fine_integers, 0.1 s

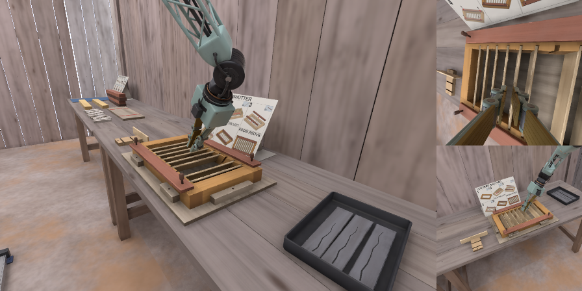R 938 101 103, 1 57 -82, 0 -82 -57, 13. Camera 526 -575 388, 58 74 -34, 79 -61 3
93817,10076,10297,-25293,41,-96,1310

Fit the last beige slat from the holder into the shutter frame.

93515,13663,13687,-25551,-1016,24,2410
